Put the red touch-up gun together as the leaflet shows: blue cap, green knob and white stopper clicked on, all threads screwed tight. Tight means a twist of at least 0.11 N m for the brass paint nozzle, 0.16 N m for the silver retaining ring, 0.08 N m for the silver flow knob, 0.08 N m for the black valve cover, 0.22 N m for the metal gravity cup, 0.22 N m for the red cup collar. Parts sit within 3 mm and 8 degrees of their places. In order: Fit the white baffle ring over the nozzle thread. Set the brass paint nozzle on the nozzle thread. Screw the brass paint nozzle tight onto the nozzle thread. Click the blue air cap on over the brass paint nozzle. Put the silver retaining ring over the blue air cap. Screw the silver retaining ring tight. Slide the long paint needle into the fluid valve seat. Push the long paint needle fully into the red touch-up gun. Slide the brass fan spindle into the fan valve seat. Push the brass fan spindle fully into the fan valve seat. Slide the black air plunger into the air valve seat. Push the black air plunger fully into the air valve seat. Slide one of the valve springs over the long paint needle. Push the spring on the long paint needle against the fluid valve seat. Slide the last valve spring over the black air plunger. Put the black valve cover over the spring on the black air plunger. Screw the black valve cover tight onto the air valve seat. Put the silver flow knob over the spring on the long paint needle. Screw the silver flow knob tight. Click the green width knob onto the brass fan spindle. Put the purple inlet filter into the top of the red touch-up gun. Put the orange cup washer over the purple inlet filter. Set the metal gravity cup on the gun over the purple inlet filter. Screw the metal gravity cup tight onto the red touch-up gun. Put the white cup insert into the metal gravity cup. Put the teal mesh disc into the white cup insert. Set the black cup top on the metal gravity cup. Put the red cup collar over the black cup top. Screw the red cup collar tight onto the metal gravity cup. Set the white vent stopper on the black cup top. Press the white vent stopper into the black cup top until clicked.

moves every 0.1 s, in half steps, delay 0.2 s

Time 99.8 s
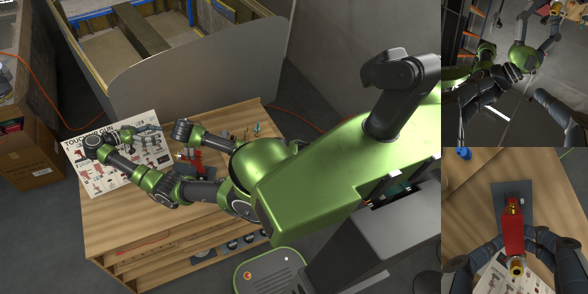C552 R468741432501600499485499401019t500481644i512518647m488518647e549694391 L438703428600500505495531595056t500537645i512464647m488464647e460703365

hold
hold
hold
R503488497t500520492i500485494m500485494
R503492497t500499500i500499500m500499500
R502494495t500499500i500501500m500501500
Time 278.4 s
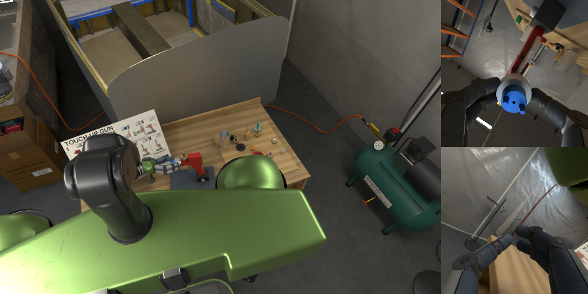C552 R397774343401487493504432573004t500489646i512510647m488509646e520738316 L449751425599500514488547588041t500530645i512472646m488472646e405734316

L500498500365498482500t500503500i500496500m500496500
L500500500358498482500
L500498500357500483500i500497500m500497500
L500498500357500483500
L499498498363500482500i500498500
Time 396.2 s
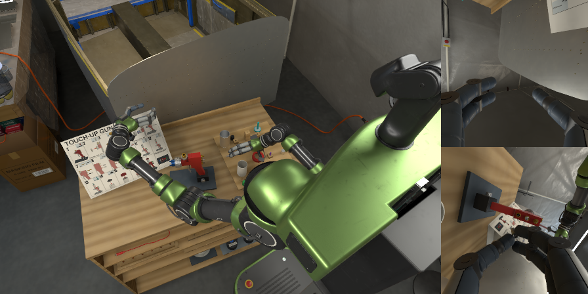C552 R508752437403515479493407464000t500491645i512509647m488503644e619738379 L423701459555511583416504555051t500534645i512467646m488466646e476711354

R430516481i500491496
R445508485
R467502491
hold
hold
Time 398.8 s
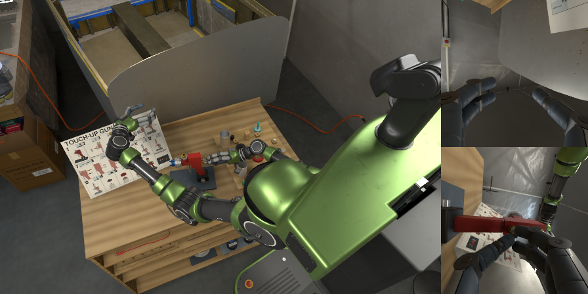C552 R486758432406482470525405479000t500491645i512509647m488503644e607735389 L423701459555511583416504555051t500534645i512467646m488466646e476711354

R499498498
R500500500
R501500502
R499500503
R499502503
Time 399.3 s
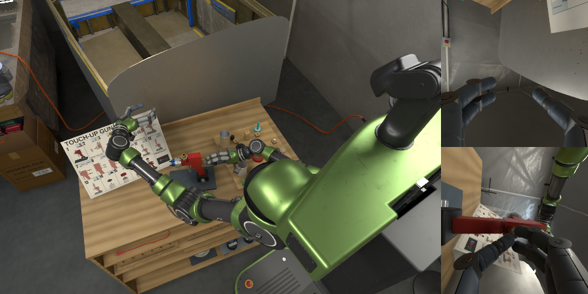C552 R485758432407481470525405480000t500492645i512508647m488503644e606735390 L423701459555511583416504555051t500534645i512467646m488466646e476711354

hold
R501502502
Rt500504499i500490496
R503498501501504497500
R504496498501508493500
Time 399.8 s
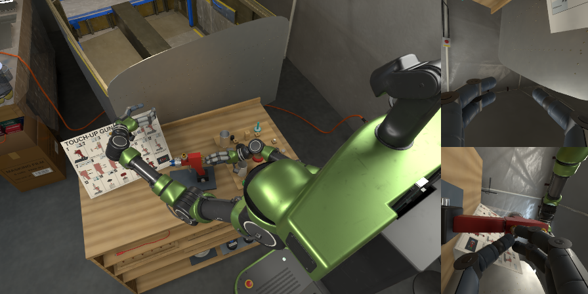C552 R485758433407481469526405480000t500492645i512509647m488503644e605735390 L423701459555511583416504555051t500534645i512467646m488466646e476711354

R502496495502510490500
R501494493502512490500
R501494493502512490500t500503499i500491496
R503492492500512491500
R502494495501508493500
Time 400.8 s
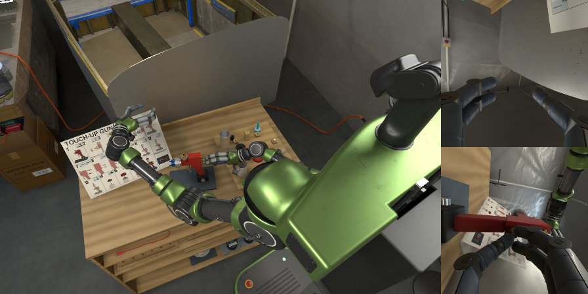C552 R484757432403491479514404476000t500491645i512508647m488503644e609736386 L423701459555511583416504555051t500534645i512467646m488466646e476711354

hold
hold
hold
Ri500492497
Rt500502499i500496499
Rt500499500i500501500m500501500
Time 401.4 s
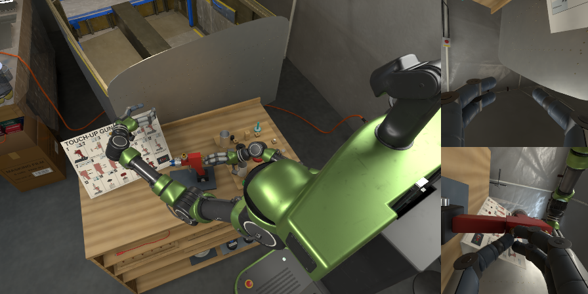C552 R483757432403491479515404476000t500491645i512508647m488503644e608736386 L423701459555511583416504555051t500534645i512467646m488466646e476711354

Rt500498500i500502500m500502500
Rt500497500i500503499m500504500
Rt500496500i500504499m500505500
Rt500493500i500507500m500510501
Rt500495500m500510502
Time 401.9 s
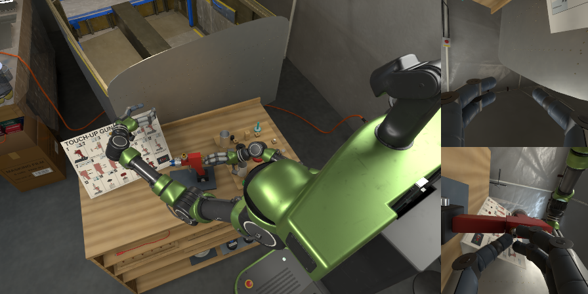C552 R483757432403491479515404476002t500488645i512511647m488505644e608736386 L423701459555511583416504555051t500534645i512467646m488466646e476711354

Rm500508502
Rm500505501
Rt500499500m500503501
hold
hold
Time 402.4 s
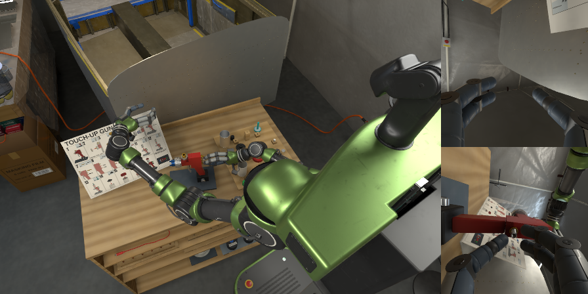C552 R483757432403491479515404476017t500482645i512517647m488517646e608736386 L423701459555511583416504555051t500534645i512467646m488466646e476711354

R511498500
R521498502
R527496501499502498500
R528492499500504496500
R520484491501506493500
R513476485501510488500
R510476483501510488500
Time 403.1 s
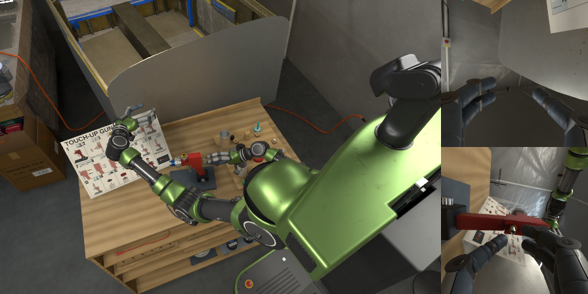C552 R487757432402492480513404476018t500482645i512517647m488517647e612737384 L423701459555511583417504555051t500534645i512467646m488466646e476711354

R507478486501510488500
R507484490501506493500
hold
hold
hold
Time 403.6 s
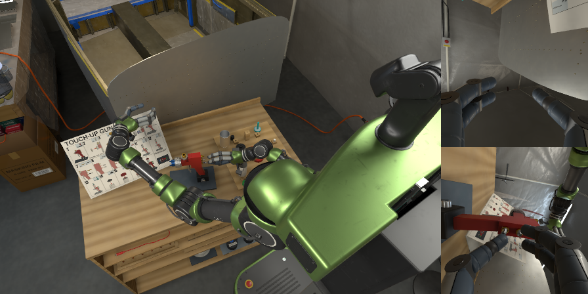C552 R488753429401500486504403474018t500482645i512517647m488517647e614737381 L423701459555511583417504555051t500534645i512467646m488466646e476711354

hold
R499498498
R495498498
R490498498
R490498498
R489498496
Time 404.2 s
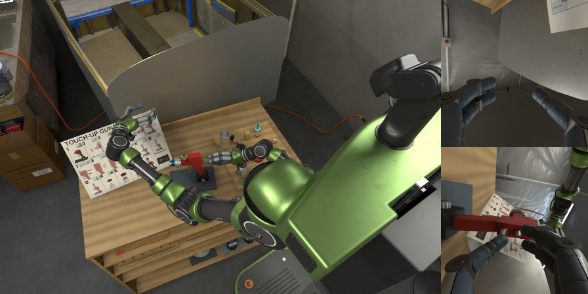C552 R488753429401500486504403474018t500482645i512517647m488517647e614737381 L423701459555511583416504555051t500534645i512467646m488466646e476711354

R489498496
R492498497
hold
hold
R525498502t500498501i500502500m500502500
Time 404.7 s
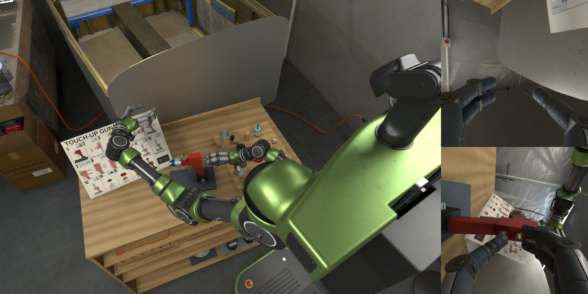C552 R485753429401500486504403474017t500482645i512517647m488517647e612737382 L423701459555511583416504555051t500534645i512467646m488466646e476711354

R550498508502500499500t500496501m500503500
R574496524506496495500i500502500
R583492544515490489500t500498500
R586490571526480480500
R585492593535472471500
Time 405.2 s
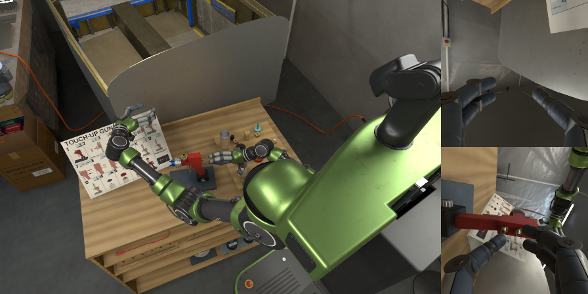C552 R493752431401502485502404473023t500479646i512519647m488519647e617737380 L423701459555511583417504555051t500534645i512467646m488466646e476711354

R584492605544466465500
R583494607546462462500
R583496603548458461500
R583498597546456460500
R578500590546454460500
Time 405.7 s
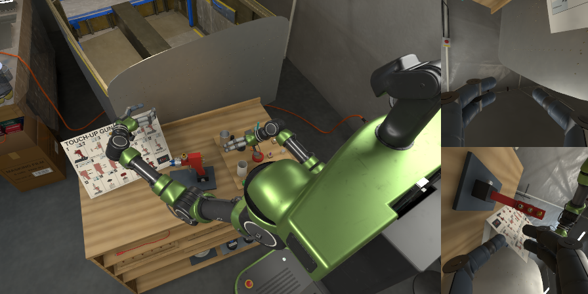C552 R510752450409529469491416447023t500479646i512519647m488520647e611735391 L423701459555511583416504555051t500534645i512467646m488466646e476711354

R571502586544454461500
R561506582545454463500
R551508580545454463500
R538510575545452464500
R527510569545452464500
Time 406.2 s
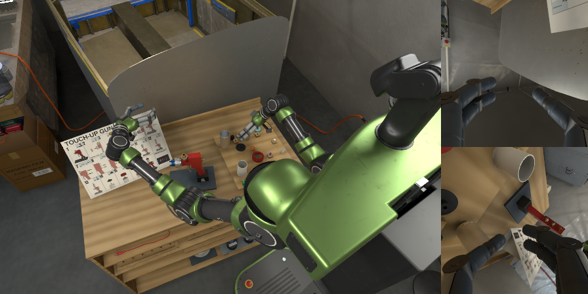C552 R526754468435563458493440420023t500479646i512519647m488520647e604730407 L423701459555511583416504555051t500534645i512467646m488466646e476711354

R513514562544450465500
R500516559544450467500
R484520553545450469500
R472522550546450471500
R457526541547450472500
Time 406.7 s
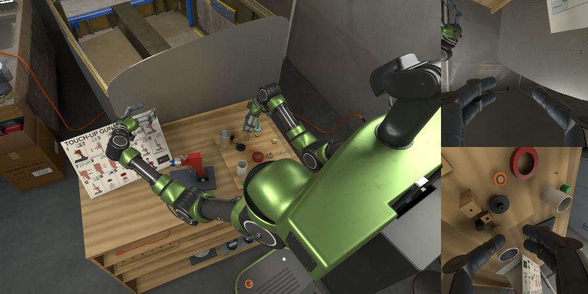C552 R530757483468588465513467407023t500479646i512519647m488520647e595723416 L423701459555511583416504555051t500534645i512467646m488466646e476711354

R445530533548450474500
R435538522547452477500
R431546513542454481500
R448560506530466489500
R470570500517480494500
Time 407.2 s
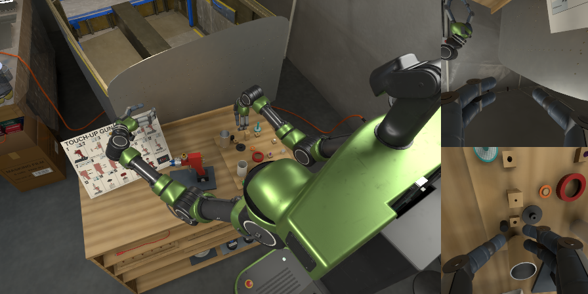C552 R520764491495599489543492410023t500479646i512519647m488520647e586719416 L423701459555511583416504555051t500534645i512467646m488466646e476711354

R489568500
R499554498
R502532499
hold
hold
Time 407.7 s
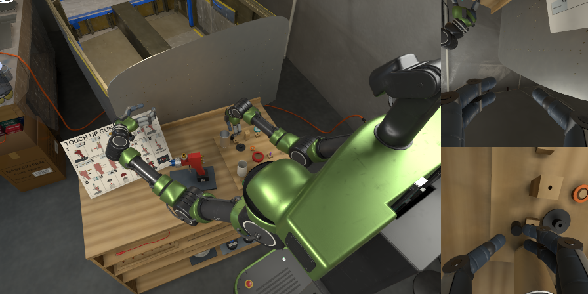C552 R514777492500600499554499416023t500479646i512519647m488520647e584719415 L423701459555511583416504555051t500534645i512467646m488466646e476711354

hold
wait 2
R504502498
R504506498
R505508496
R505510496503500501500
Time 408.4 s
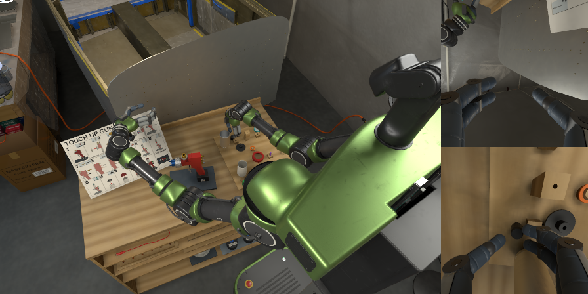C552 R514779492500600500553500415023t500479646i512519647m488520647e584719415 L423701459555511583416504555051t500534645i512467646m488466646e476711354

R505510496
R503512497
R503510497
R503512497
hold
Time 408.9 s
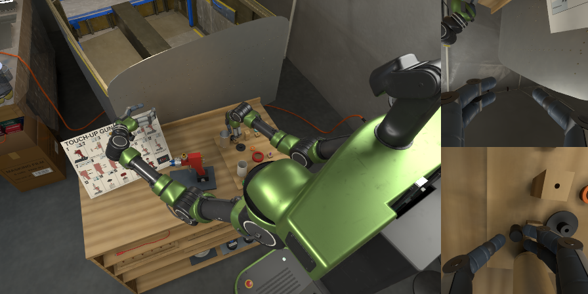C552 R514781492500600501553501415023t500479646i512519647m488520647e585720414 L423701459555511583416504555051t500534645i512467646m488466646e476711354

R504506498
hold
hold
R504498498
hold
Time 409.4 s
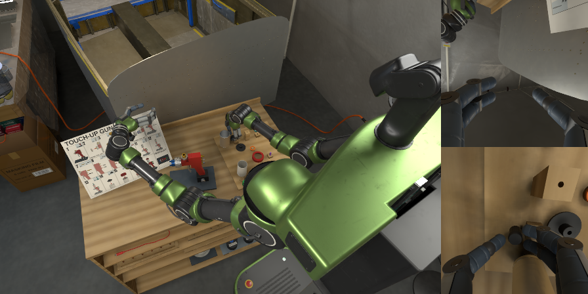C552 R514783491500600501553501415023t500479646i512519647m488519647e585720414 L423701459555511583416504555051t500534645i512467646m488466646e476711354

Rt500505500i500496500m500496500
Rt500503499i500497499m500498499
Rt500506498i500495499m500495499
Rt500509497i500493498m500493498
hold
Rt500498501i500501501m500501501
Rt500499500i500499500m500499500
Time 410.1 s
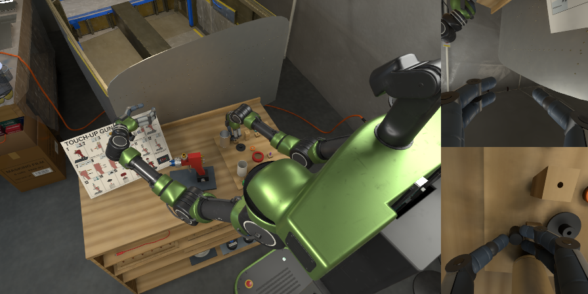C552 R515783491500600501553501415011t500485644i512514646m488515646e585720414 L423701459555511583416504555051t500534645i512467646m488466646e476711354

Rt500501499i500498499m500498499
Rt500504499i500496499m500496499
Rt500504499i500497499
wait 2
R503498501
R500498504
R499498507
R500498509
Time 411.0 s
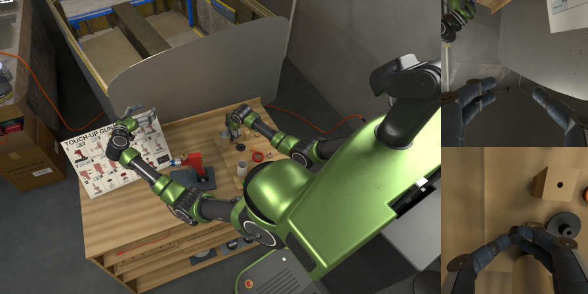C552 R514783491500600501553501415011t500485644i512513646m488514646e585719414 L423701459555511583416504555051t500534645i512467646m488466646e476711354

R501500506
R501500506
hold
R503498501
hold
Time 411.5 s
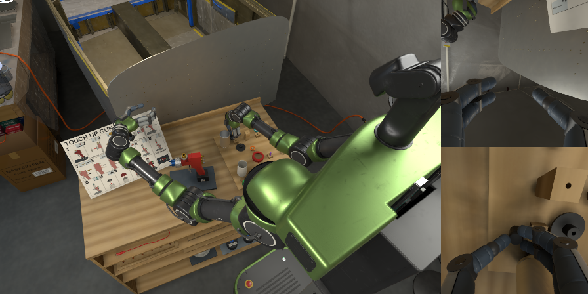C552 R514783493500600501553501415011t500486644i512513646m488514646e584718416 L423701459555511583416504555051t500534645i512467646m488466646e476711354

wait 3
Rt500502499
R502500499t500501500i500499500m500499500
R502502499t500499500i500501500m500501500
R504502498t500498500i500502500m500502500
R504504498t500498500i500503500m500503500
R504506498t500498500m500502500
R504504498
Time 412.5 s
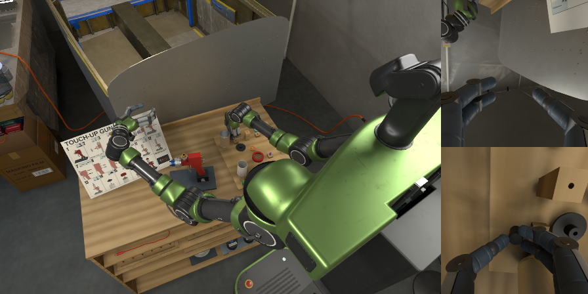C552 R514783493500600501553501415014t500484644i512515646m488516646e584718416 L423701459555511583416504555051t500534645i512467646m488466646e476711354

hold
R504498498500500500500i500502500m500501500
Rt500499501
Rt500498501
hold
Rt500504501i500496501m500496501
Rt500504500
Rt500505500i500496500m500496500
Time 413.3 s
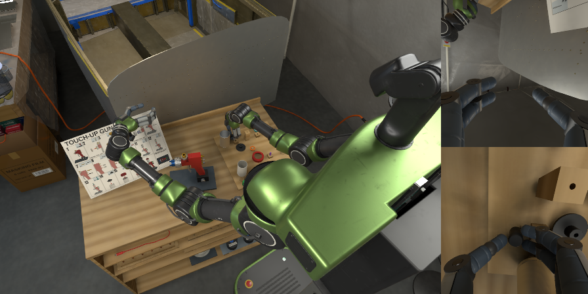C552 R514784493500600500553500415019t500481645i512518646m488517646e584718416 L423701459555511583416504555051t500534645i512467646m488466646e476711354

Rt500502499i500499499m500498499
Rt500506498i500496498m500495498
Rt500510496i500494497m500492497
Rt500510495i500493497
Rt500510496i500492498m500490497
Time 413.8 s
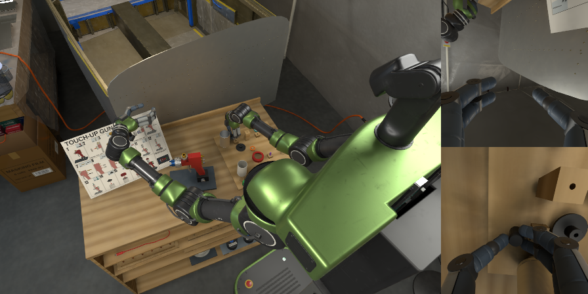C552 R514784493500600500553500415013t500485645i512514646m488515647e584718416 L423701459555511583416504555051t500534645i512467646m488466646e476711354

Rt500509497i500493498
hold
hold
hold
R502476499
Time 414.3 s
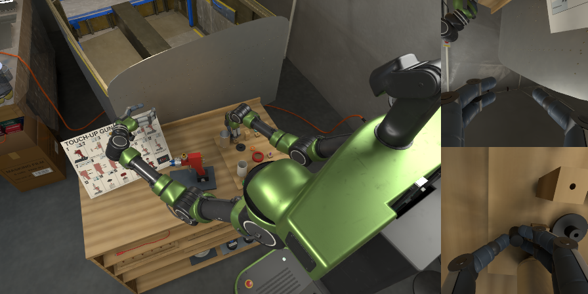C552 R514784493500600500553500415011t500486645i512514646m488514647e584718416 L423701459555511583416504555051t500534645i512467646m488466646e476711354

R504452498498502501500
R509432496495506504500
R518428492490512507500
R530434480482522514500
R540440467475532522500
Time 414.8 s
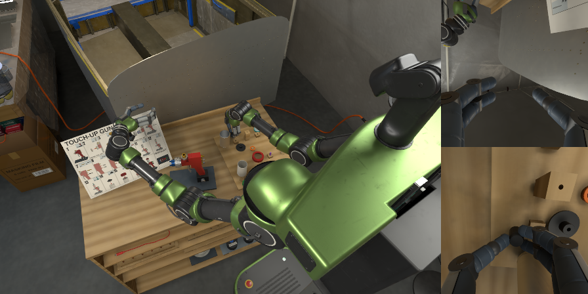C552 R514776493499600499552500415011t500486645i512514646m488514647e585719415 L423701459555511583417504555051t500534645i512467646m488466646e476711354

R545450449467542530500t500510496i500492497m500490496
R542456437461546535500t500512495i500491497m500488495
R534462428457548537500t500513494i500490496m500487494
R524466421456548539500
R513470415454546540500
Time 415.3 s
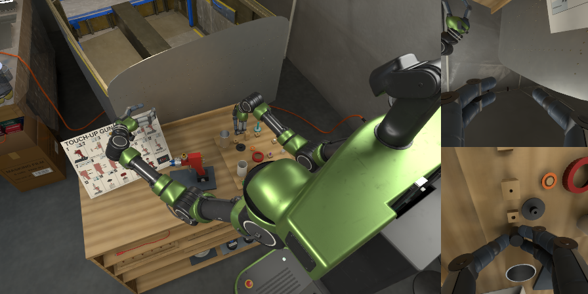C552 R521765484478596482529489405010t500486645i512513646m488514647e594726410 L423701459555511583417504555051t500534645i512467646m488466646e476711354

R505472412453544541500
R495474410450542540500
R487476412450542540500
R481478412447540539500
R477480414447540539500
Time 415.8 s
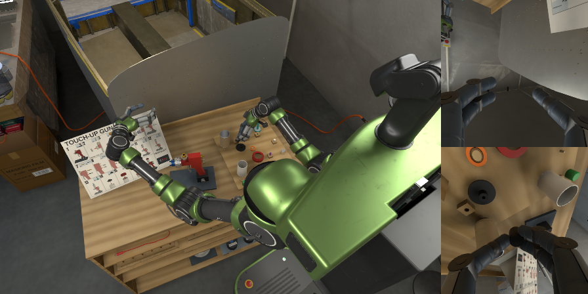C552 R522759466444575466505462408010t500486644i512513646m488514646e605732400 L423701459555511583417504555051t500534645i512467646m488466646e476711354

R472482418445538538500
R469486422444538536500
R467488425441538535500t500508498i500493498m500491497
R465494430440538533500
R462500436440538531500t500508497
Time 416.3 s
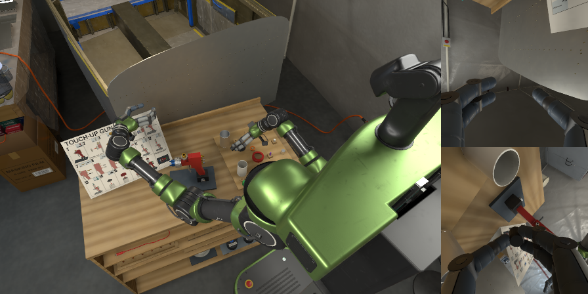C552 R515754448417542464495430429010t500486644i512513646m488514646e613736388 L423701459555511583417504555051t500534645i512467646m488466646e476711354

R460508439441536529500i500494498
R456516445442534526500
R449522450447532524500
R439522462457526517500t500510496i500493497m500490496
R430518470470518511500
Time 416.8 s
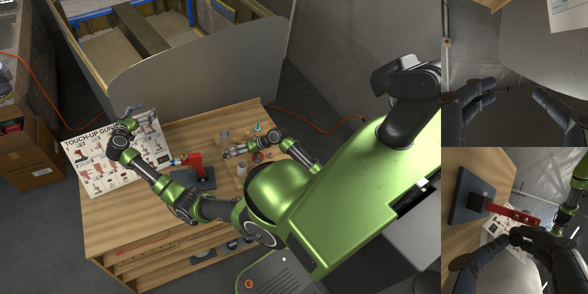C552 R506755436403510477499406466011t500486645i512513646m488514646e619738379 L423701459555511583416504555051t500534645i512467646m488466646e476711354

R435510481483510506500t500511496i500492497m500489496
R444504488t500509497i500494498m500491496
R466500493
hold
hold
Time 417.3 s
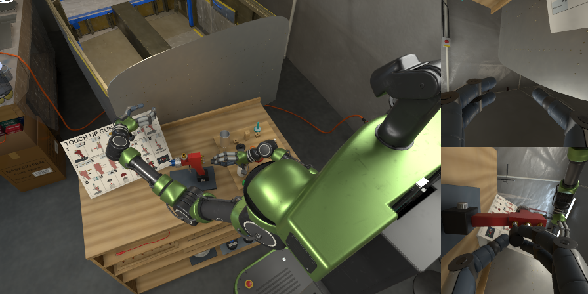C552 R492758431401500487502401483011t500486645i512513646m488514646e615737381 L423701459555511583416504555051t500534645i512467646m488466646e476711354

hold
hold
hold
R500498500
R497498499
R495498498
